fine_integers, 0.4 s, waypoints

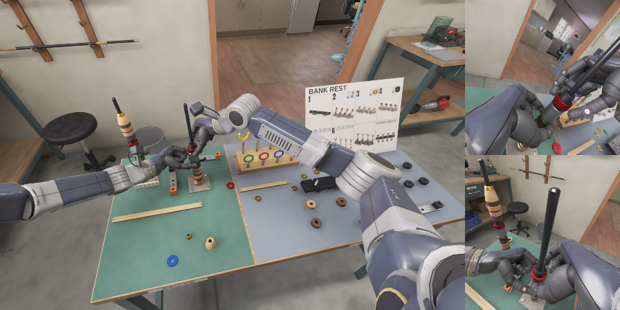R 618 1 187, -10 48 -87, 98 19 -1, 20, tips 14 22 124, 15 71 126, 6 44 70, -10 41 63, -22 40 56. L 618 10 127, -9 -92 -38, -100 10 0, 14, tips 16 -26 124, 16 -65 126, 6 -45 63, -10 -43 56, -22 -42 50. Base. Head -12 45. Camera 114 -17 646, 69 -15 -71, -21 -98 0
61752,130,18694,-17286,-20824,-4474,2049,1428,2235,12441,1478,7147,12575,646,4421,6990,-982,4066,6281,-2163,4018,5638,61830,976,12735,14016,-15440,9384,1409,1554,-2596,12406,1568,-6511,12555,639,-4500,6262,-1032,-4277,5555,-2206,-4173,5047,0,0,0,-2080,7870

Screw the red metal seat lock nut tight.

62008,246,18752,-10653,-24256,-2738,2008,1452,2246,12443,1442,7146,12593,647,4401,7330,-985,4003,6559,-2163,4018,5838,61817,1006,12743,14006,-15431,9382,16,1732,-4083,12047,1793,-4910,12083,638,-4504,6256,-1045,-4302,5521,-2165,-4172,5049,1,-9,-6,-2078,7869
